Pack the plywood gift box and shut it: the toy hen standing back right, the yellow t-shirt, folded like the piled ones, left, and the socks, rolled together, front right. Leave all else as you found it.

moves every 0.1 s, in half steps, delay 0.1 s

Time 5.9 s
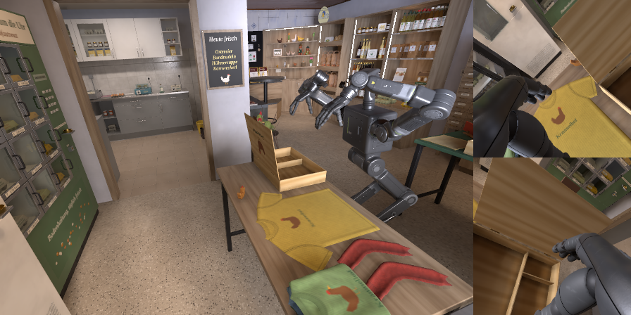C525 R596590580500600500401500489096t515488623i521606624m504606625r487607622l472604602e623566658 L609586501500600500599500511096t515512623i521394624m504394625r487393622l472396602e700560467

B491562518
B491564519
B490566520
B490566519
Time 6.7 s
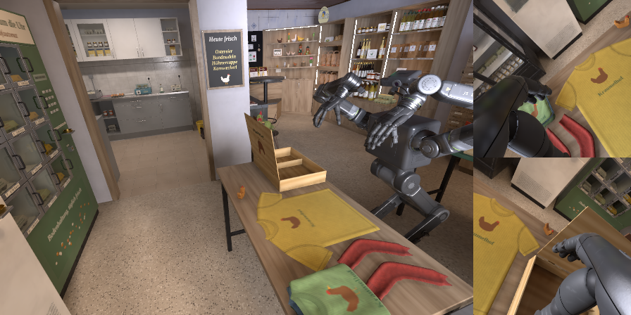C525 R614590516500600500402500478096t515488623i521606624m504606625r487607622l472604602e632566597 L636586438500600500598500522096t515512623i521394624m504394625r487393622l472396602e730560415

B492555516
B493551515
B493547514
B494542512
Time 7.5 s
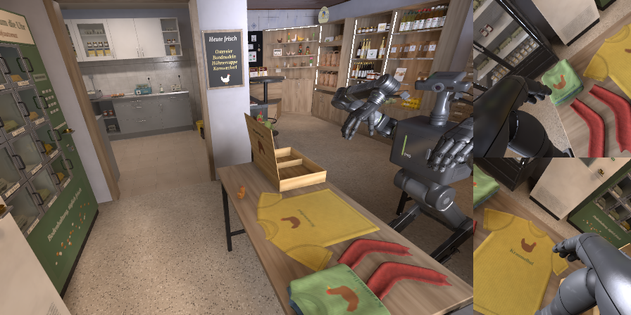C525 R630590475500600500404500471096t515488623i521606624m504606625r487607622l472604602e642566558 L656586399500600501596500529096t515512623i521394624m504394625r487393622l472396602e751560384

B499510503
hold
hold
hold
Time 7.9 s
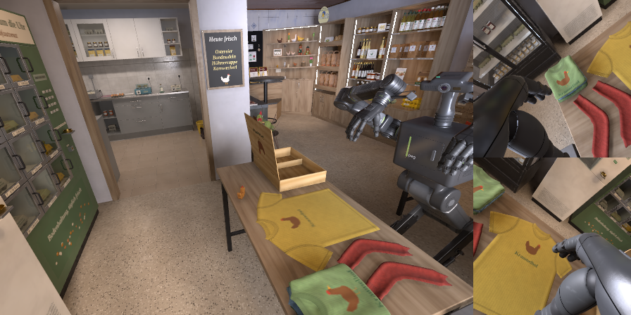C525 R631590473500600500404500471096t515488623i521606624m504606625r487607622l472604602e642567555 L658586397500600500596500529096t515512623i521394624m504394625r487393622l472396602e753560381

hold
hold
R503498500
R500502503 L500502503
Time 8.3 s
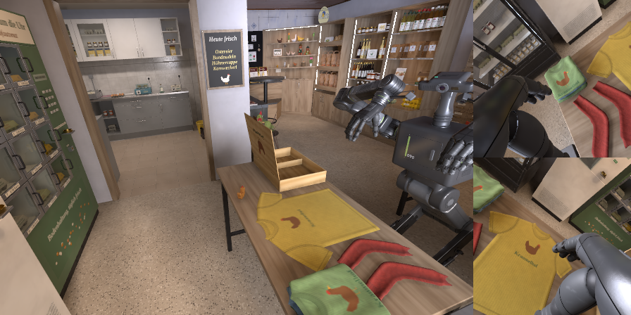C525 R631590472500600500404500471096t515488623i521606624m504606625r487607622l472604602e642566554 L658586397500600500596500529096t515512623i521394624m504394625r487393622l472396602e753560381

R499514504e493518499 L498512506e499510502
R496528505e487536494 L496526505e497524503
R496542502e484550492 L496540502e497540500
R497548500501500498500e481554492 L497548500501500498500e497548497
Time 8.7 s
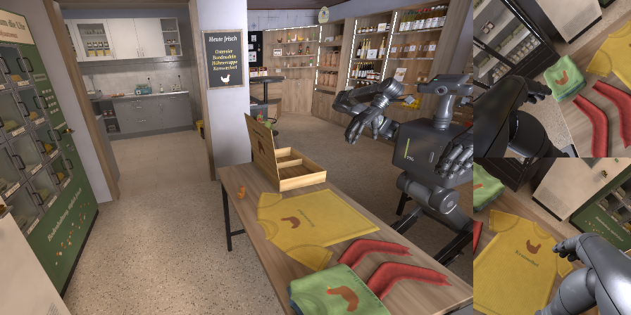C525 R630595473500600500404500471096t515488623i521606624m504606625r487607622l472604602e640573554 L657592397500600500596500530096t515512623i521394624m504394625r487393622l472396602e753564381

R497556500e480558493 L499556502e495552493
R499554502e478558495 L499554502e495552493
R499546504e481552495 L500546503e494552495
R502542504498500499500e482550493 L499540504498500499500e494552495
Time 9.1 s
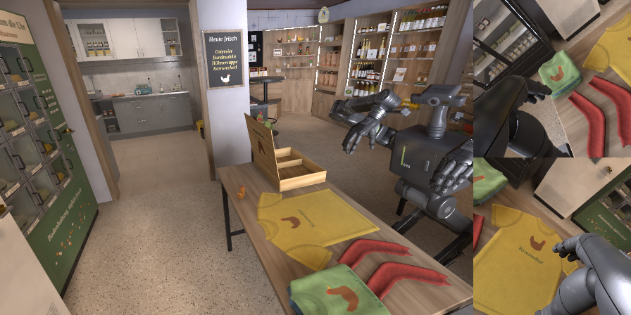C525 R629606472501600501404501471096t515488623i521606624m504606625r487607622l472604602e636584552 L657603397501600501596499530096t515512623i521394624m504394625r487393622l472396602e752575380

R500544503e482552493 L500542503e492554494
R500542503e481550492 L500542503e492556494
R500544503e482550490 L500544503e494558492
R502544501e481550489 L500544503e492558494
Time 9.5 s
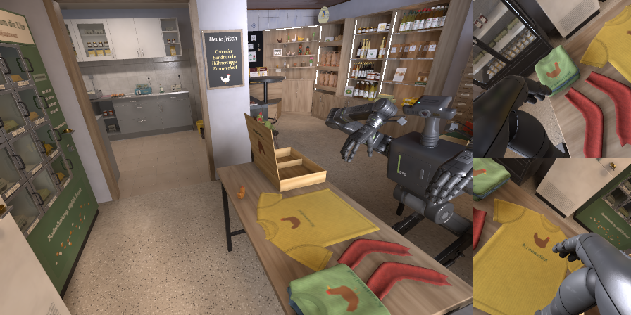C525 R629616472502600500404502471096t515488623i521606624m504606625r487607622l472604602e632594551 L656612397501600500596498530096t515512623i521394624m504394625r487393622l472396602e750586379

R502544501e479554488 L502544501e492558494
R502540504e479550488 L502540501e492558494
R502540504e481550489 L502538504e492558494
R503542503e479552488 L502540504e491560492
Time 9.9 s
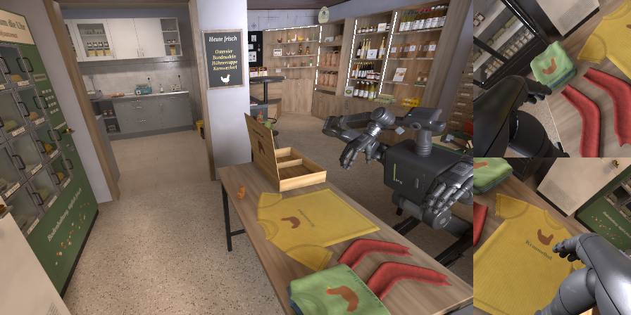C525 R629625472501600500404501471096t515488623i521606624m504606625r487607622l472604602e628604549 L656621397501600500596499530096t515512623i521394624m504394625r487393622l472396602e749597377

R503540503e480550486 L503540503e491560495
R503542503e479552485 L503542503e492562494
R503540503e480550486 L505540504e491562495
R505538504e485544487 L505536504e491562495
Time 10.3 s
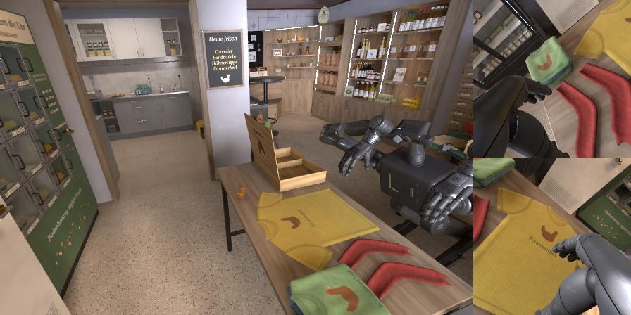C525 R629633472502600500404502471096t515488623i521606624m504606625r487607622l472604602e624615547 L656630397501600500596499530096t515512623i521394624m504394625r487393622l472396602e747610376

R506528505e489536491 L506528505e491560498
R507516504500500503500e495526493 L507516504500500503500e493548502
R509502505 L509502505
hold
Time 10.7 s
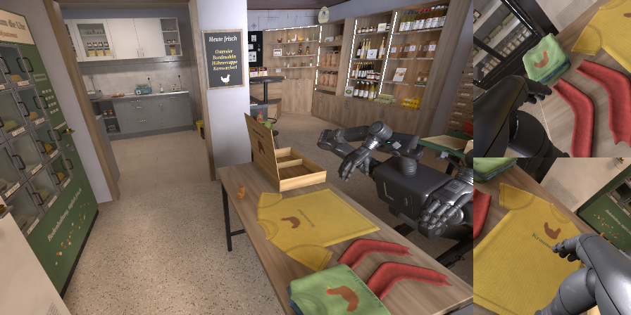C525 R630638473500600501404500471096t515488623i521606624m504606625r487607622l472604602e623620545 L657634397500600501596500530096t515512623i521394624m504394625r487393622l472396602e747620376

R505496504
L500502503
hold
hold
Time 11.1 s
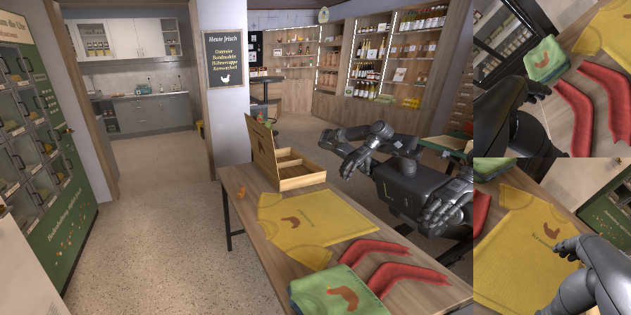C525 R631637473500600501404500471096t515488623i521606624m504606625r487607622l472604602e623620545 L658634397500600501596500530096t515512623i521394624m504394625r487393622l472396602e747619376

B501498499
B504492496
B509481492
B515469486
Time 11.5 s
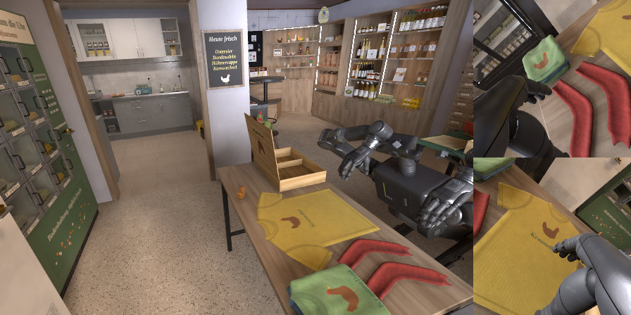C525 R628637476500600501404500472096t515488623i521606624m504606625r487607622l472604602e621620550 L655634400500600501596500529096t515512623i521394624m504394625r487393622l472396602e743619379

B520459481
B524451477
B527444475
B528441474
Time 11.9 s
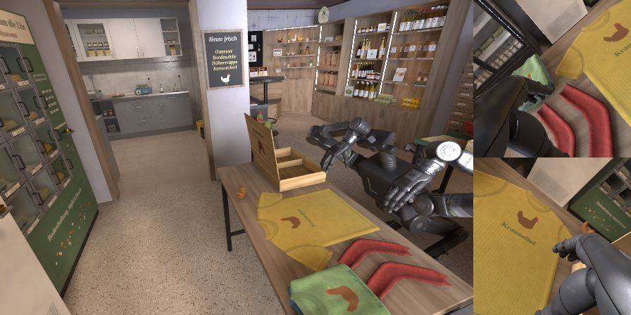C525 R611637500500600501402501478096t515488623i521606624m504606625r487607622l472604602e609620574 L633634423500600501597500522096t515512623i521394624m504394625r487393622l472396602e720619396

B527442474
B526445474
B523450477
B520457480
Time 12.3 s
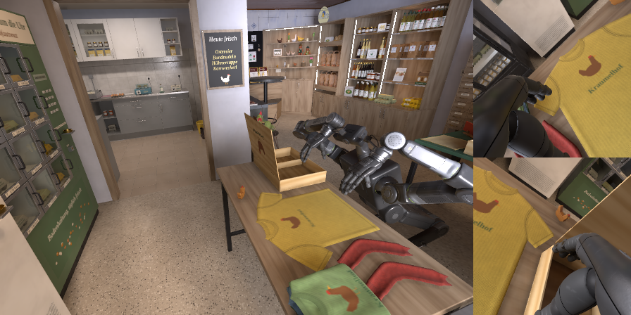C525 R594637529500600500401500485096t515488623i521606624m504606625r487607622l472604602e598620602 L610634450500600500599500515096t515512623i521394624m504394625r487393622l472396602e695619416

B515467485
B511478490
B505491496
hold
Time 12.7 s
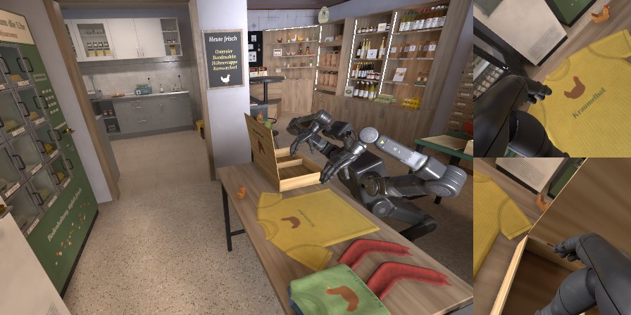C525 R587637543501600500401501489096t515488623i521606624m504606625r487607622l472604602e594620614 L601633464500600500599500512096t515512623i521394624m504394625r487393622l472396602e685619426

hold
hold
hold
hold
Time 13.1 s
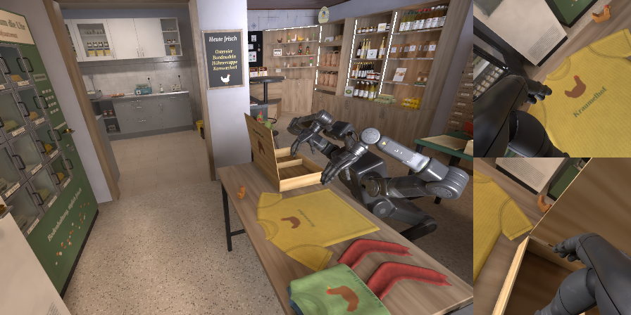C525 R588637541500600501401500488096t515488623i521606624m504606625r487607622l472604602e594620614 L601634462500600501599500512096t515512623i521394624m504394625r487393622l472396602e685619425

hold
hold
hold
hold
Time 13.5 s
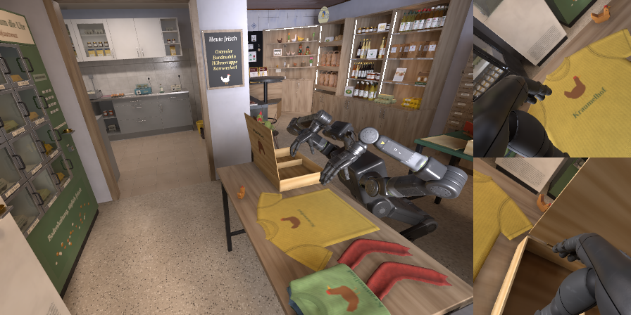C525 R588637541500600501401500488096t515488623i521606624m504606625r487607622l472604602e594620614 L601634462500600501599500512096t515512623i521394624m504394625r487393622l472396602e685619426

L503496503
L503494500500500503500
L507492495
L509490492501502506500e512510495
L513488490501502508500e518512494
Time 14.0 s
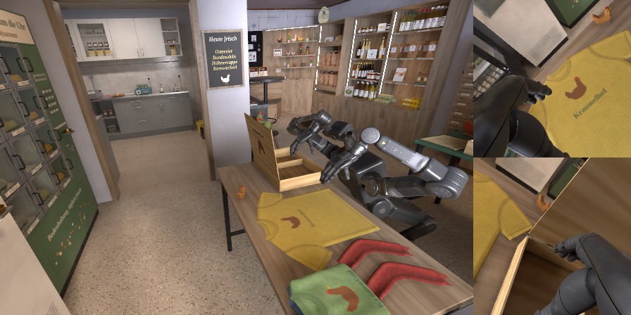C525 R588637541500600500401501488096t515488623i521606624m504606625r487607622l472604602e594620614 L602633461499600501599501512096t515512623i521394624m504394625r487393622l472396602e686620425

L515486489502502510500e521516494
L517484486501502511500e521520491
L517482483501504511500e522526490
L520482483501504514500e523530488
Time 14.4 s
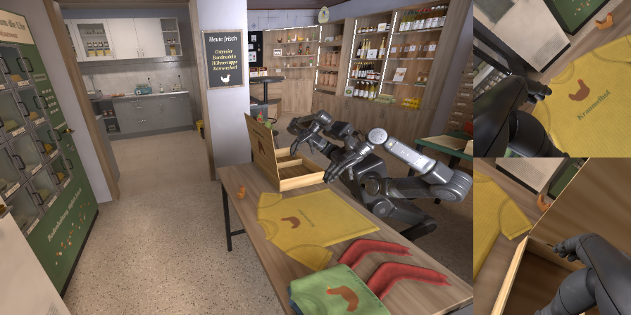C525 R588637541500600500401501488096t515488623i521606624m504606625r487607622l472604602e594620614 L604631458492600502599508510096t515512623i521394624m504394625r487393622l472396602e691624423

L521482481503504515500e523534488
L524480481502506517500e524536486
L524480481500508518500e523540485
L524480481502508520500e520544485
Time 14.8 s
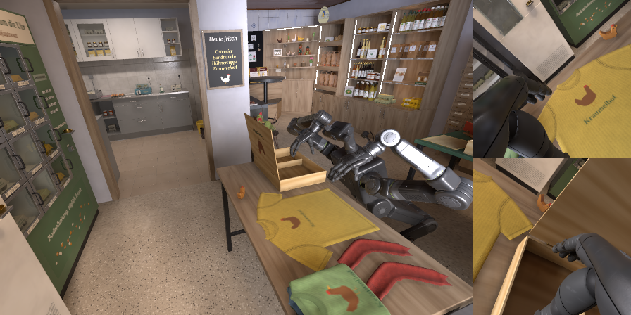C525 R588637541500600500401501488096t515488623i521606624m504606625r487607622l472604602e594620614 L608627454481598504598519507096t515512623i521394624m504394625r487393622l472396602e696632421

L523480482500510521500e516548484
L523480485500510521500e511550483
L523480488499512523500e507552482
L522480490498514524500e501554483
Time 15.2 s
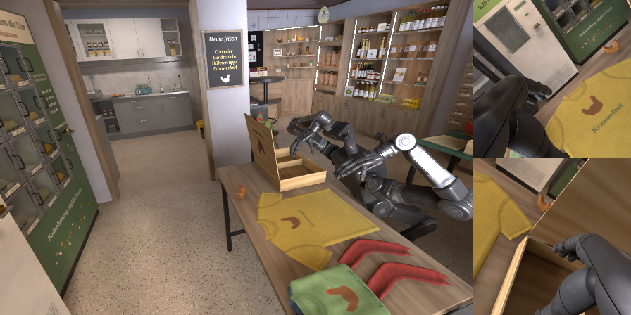C525 R588637541500600500401501488096t515488623i521606624m504606625r487607622l472604602e594620614 L611624450467594506594533500096t515512623i521394624m504394625r487393622l472396602e698642417

L519478493497516526500e496554483
L517478498497516526500e487552484
L516476503494518526500e480550483
L515474510493518528500e474546484
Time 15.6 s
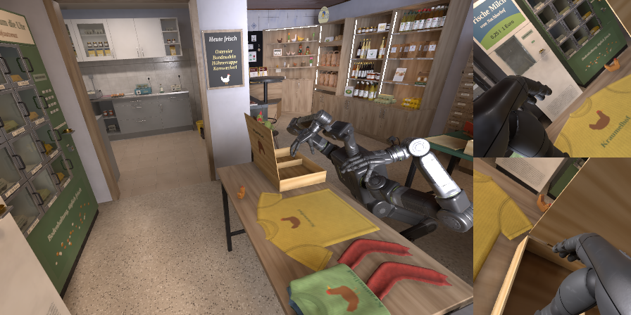C525 R588637541500600500401501488096t515488623i521606624m504606625r487607622l472604602e594620614 L614620449452587509586549490096t515512623i521394624m504394625r487393622l472396602e696653414

L514472514491520529500e468542486
L513470519488520529500e462538486
L511468525486522530500
L507464529487522528500e451520487
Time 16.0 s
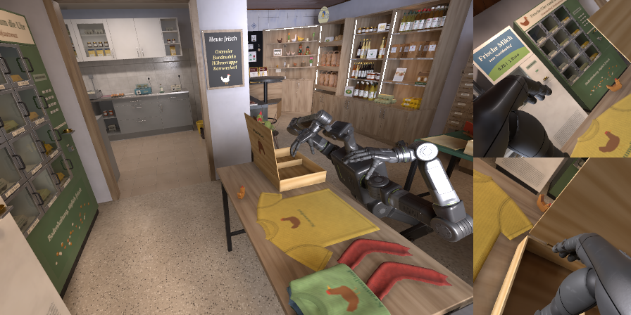C525 R588638541501600501401501488096t515488623i521606624m504606625r487607622l472604602e594620614 L616614452436576511572564475096t515512623i521394624m504394625r487393622l472396602e689660411

L478470520497520519500e435514490
L431484505514514502500e421508491
Re500500500 L388504497524510484500e407498495
L368516502526508475500e409490500
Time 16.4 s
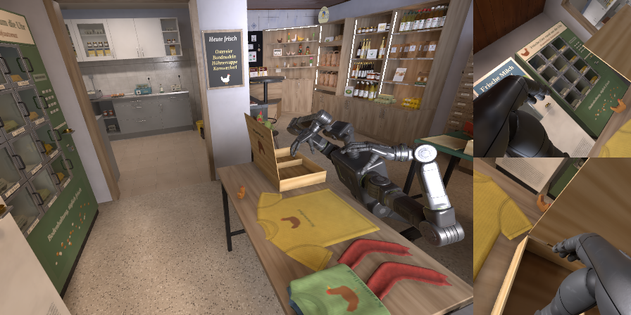C525 R588637541500600501401500488096t515488623i521606624m504606625r487607622l472604602e594619614 L608610454432570521563571468096t515512623i521394624m504394625r487393622l472396602e674662409

L369522513523506472500e412484505
L369530523519502471500e413480511
L377534532512500473500e423478514
L382540542505500475500e424474520
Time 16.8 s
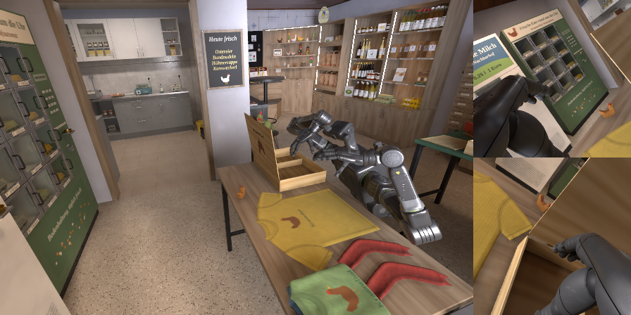C525 R588638541500600501401501488096t515488623i521606624m504606625r487607622l472604602e594620614 L582616457448578534575561475096t515512623i521394624m504394625r487393622l472396602e656658411

L395542551499502476500e435466521
L407546558495506478500e441464524
L419546560493506481500e445466525
L427550556489506483500e447470526
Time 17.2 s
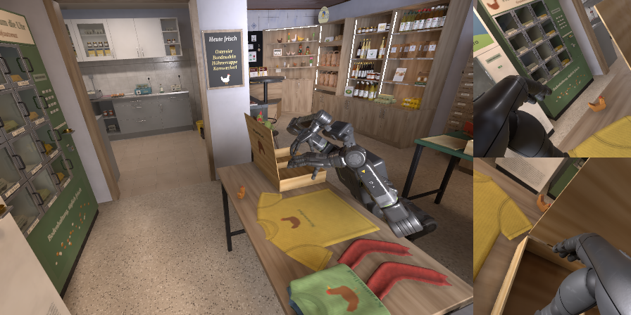C525 R588637541500600501401500488096t515488623i521606624m504606625r487607622l472604602e594620614 L561625467463586535583548472096t515512623i521394624m504394625r487393622l472396602e644651416

Re498502499 L434548551487504484500e454466530
L440544547486502486500e459466531
L451542540486500488500e466468529
L455540535486500488500e467468530
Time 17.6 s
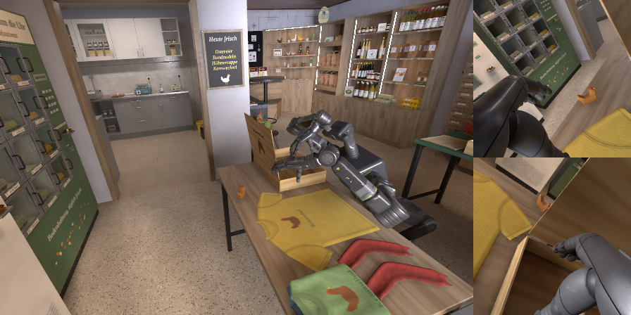C525 R588637541500600501401501488096t515488623i521606624m504606625r487607622l472604602e594620614 L548635477474592528587535466096t515512623i521394624m504394625r487393622l472396602e635644422

L460536526485498490500e474468528
L464532522485498493500e477468528
L469528516487496494500e482472524
L474526512487496494500e482474524
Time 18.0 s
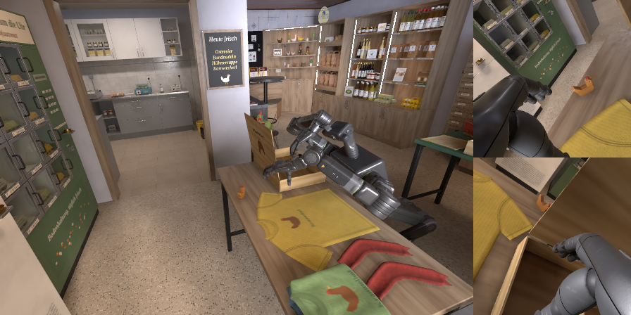C525 R588637541500600501401500488096t515488623i521606624m504606625r487607622l472604602e594620614 L540643481480596518590525464096t515512623i521394624m504394625r487393622l472396602e630637428

L478520508488496495500e484476523
L482516506490498497500e486482520
L486512504491498498500e489486517
L487510503493498499500e491488514
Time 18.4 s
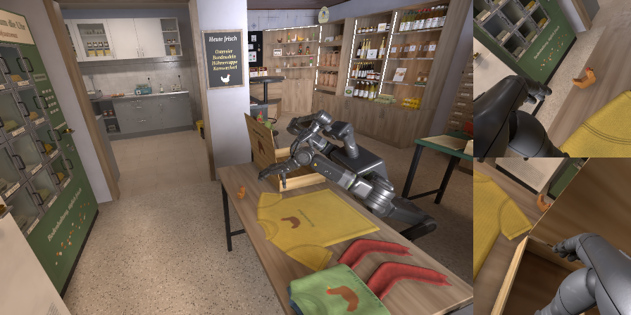C525 R588638541500600501401501488096t515488623i521606624m504606625r487607622l472604602e594620614 L536648482483598510591519464096t515512623i521394624m504394625r487393622l472396602e628633431

L493504502493498499500
L497500503
hold
hold
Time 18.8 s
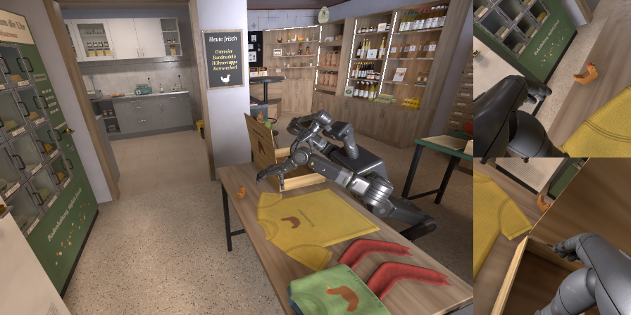C525 R588637541500600501401500488096t515488623i521606624m504606625r487607622l472604602e594620614 L534649482484599506592517465096t515512623i521394624m504394625r487393622l472396602e628632433

L502498501
hold
hold
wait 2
L502496504
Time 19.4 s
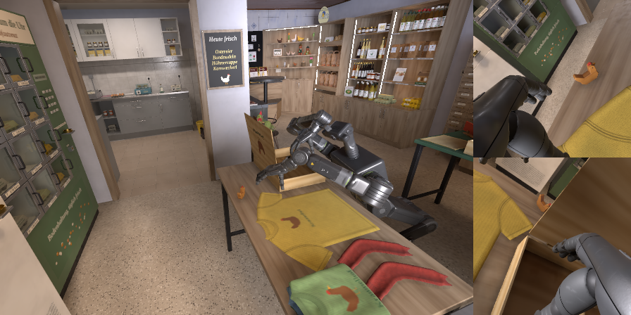C525 R588637541500600501401501488096t515488623i521606624m504606625r487607622l472604602e594620614 L534649482484598507592517465096t515512623i521394624m504394625r487393622l472396602e628632432

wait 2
L503496503
hold
L503496503
hold
Lr500503501
Li501500500m501500500r500525500l501510505
Li502500500m502500500r501555484l504540505
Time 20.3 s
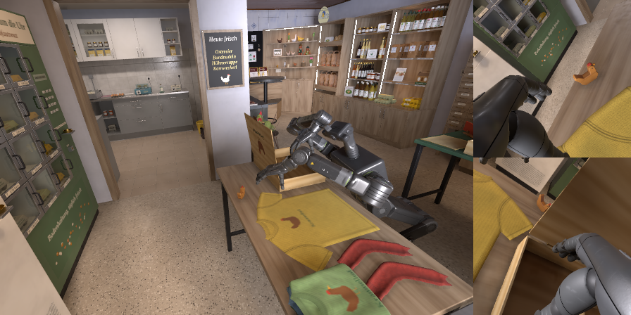C525 R588637541500600501401501488096t515488623i521606624m504606625r487607622l472604602e594620614 L534649482484598507592517465096t515512623i521394624m504394625r487395622l472396602e628632433

Li502500500r502559458l507562483
Lr502538446l506552457
Lr502513462l503524456
Ll500502473
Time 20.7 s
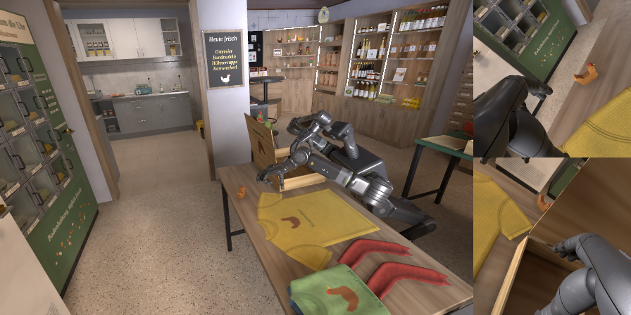C525 R588637541500600501401501488096t515488623i521606624m504606625r487607622l472604602e594620614 L534649482484598507592517465096t515512623i523394624m506394625r489460575l479462577e628632433

Lr500499497l500500493
L498498506t500497501i501506501m500503500r500499498l500500496
L479500519498500499500t500491501i501512501m500509500
L458506535497500497500t500489501i500514501m500512500r500500499
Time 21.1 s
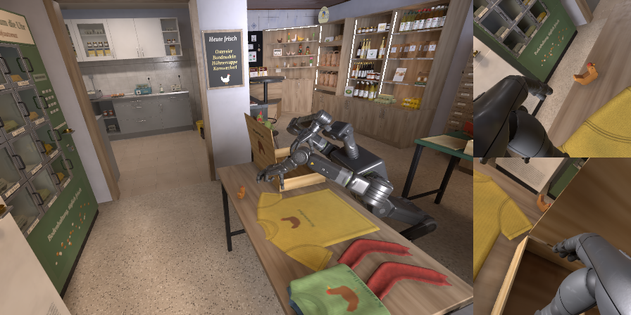C525 R588637541500600501401501488096t515488623i521606624m504606625r487607622l472604602e594620614 L533649482484599507592517465096t515511623i524398625m506396625r490459566l478462561e626632434

L436512551497502495500t500489500i500512500m500512500
L426518561497502495500t500488500i500511500m500512500
L425524568497502495500t500488500i500504500m500512500e428504589
L429528569497500495500t500493500i500504500m500505500e435508594
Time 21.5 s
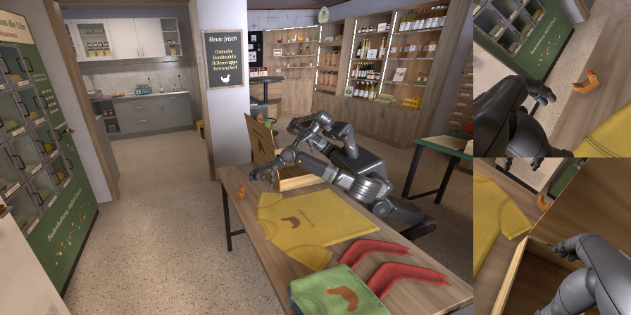C525 R588638541500600501401501488096t515488623i521606624m504606625r487607622l472604602e594620614 L520652492488599505592513463067t515496624i524415626m506411625r490459566l478461559e613631448

L437530570498500496500t500499500i500500499e442510595
L441536571498500496500t500492500i500506500m500503500r500500499l501499499
L444542573497500495500t500498500i500502500m500503500r500501500l501500500
L451548571497500495500t500492499i500504500m500504499r500500499
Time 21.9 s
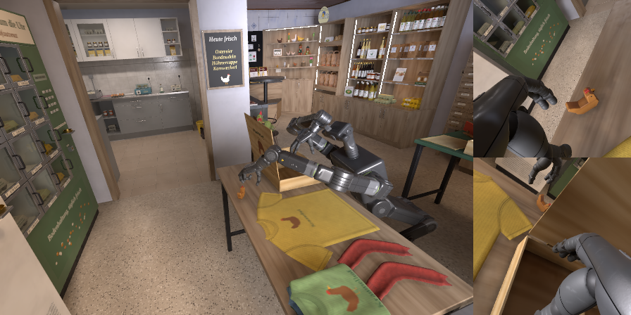C525 R588637541500600500401500488096t515488623i521606624m504606625r487607622l472604602e594619614 L507659506492600503592508463055t515488624i524418625m506416625r490459565l479461559e601634468

L463544560t500502500i500499500m501500500r500500501
R502498501 L475532542498500499500
L489514519
hold
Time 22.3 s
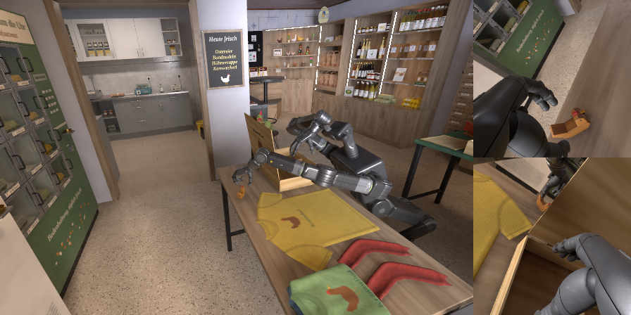C525 R588638542501600500401501488096t515488623i521606624m504606625r487607622l472604602e594619614 L500667516495600502593505462055t515488624i524418625m507418625r490460566l479461559e596640483

hold
hold
hold
hold
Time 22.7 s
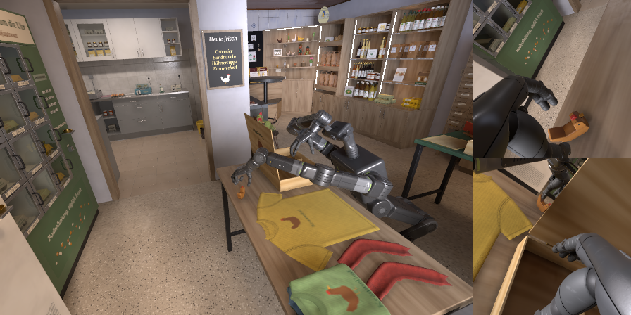C525 R588638542500600500401501488096t515488623i521606624m504606625r487607622l472604602e594619614 L499668517495600502593505462056t515489624i524418625m507418625r490460566l479461559e596640483

L506498499
L507498498
hold
hold
hold
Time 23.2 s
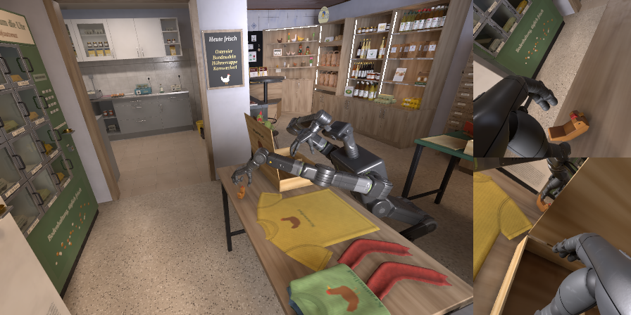C525 R588637542500600500401501488096t515488623i521606624m504606625r487607622l472604602e594619614 L500668516495600502593505463056t515489624i524418625m507418625r490460566l479461559e596639482

L500510503498500499500
L497524503
L496540505500500497500
L497546500500498497500
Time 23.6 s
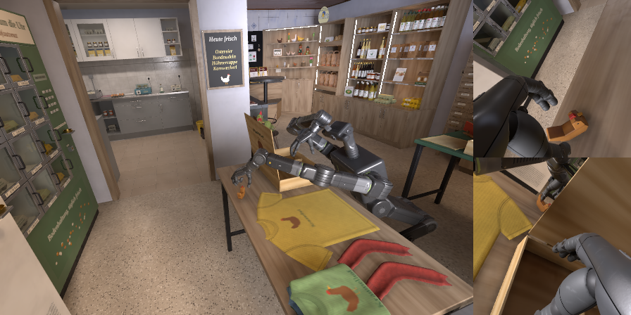C525 R588637542500600500401501488096t515488623i521606624m504606625r487607622l472604602e594620614 L499671517496600501593504462056t515489624i524418625m507418625r490460566l479461559e595642483

L500552500
L503550500498500499500
L504542501
L504530501498500499500
